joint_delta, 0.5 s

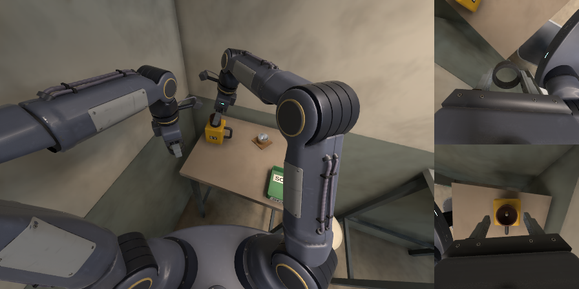R joints -35 42 -23 66 10 74 115, 550 -18 965, 5 25 -97, 98 -18 0, 74. L joints -48 12 -24 100 -14 77 136, 377 122 987, 0 0 -100, -95 -31 0, 57. Torso joints 400. Base. Camera 48 -2 1407, 62 -2 -78, -3 -100 0

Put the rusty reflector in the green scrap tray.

R459576473362419647516500 L500500500500500500500489 B500500500
